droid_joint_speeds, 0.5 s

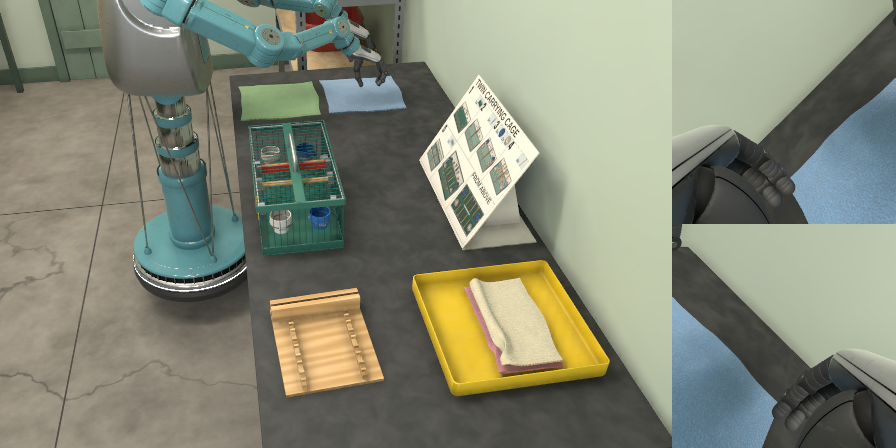R joints 62 11 -64 58 25 -58 47, 652 -93 897, 5 0 -100, 100 3 5, 41, tips 15 19 124, 21 75 126, 4 75 126. L joints 58 9 -53 57 21 -59 39, 656 103 898, 5 0 -100, -100 4 -5, 42, tips 15 -19 125, 21 -75 125, 4 -75 125. Torso joints 366. Base. Camera 219 -2092 1855, 13 79 -60, 99 -16 -1

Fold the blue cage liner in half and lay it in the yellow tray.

[-0.05, -0.27, 0.01, -0.68, 0.04, 0.41, -0.18, 0.57, 0.000, 0.000, 0.000, 0.000, 0.000, 0.000, 0.000, 0.000, 0.000, -0.02, -0.23, -0.01, -0.66, -0.01, 0.45, -0.11, 0.56, 0.000, 0.000, 0.000, 0.000, 0.000, 0.000, 0.000, 0.000, 0.000, 0.000, 0.000, 0.000, 0.000]
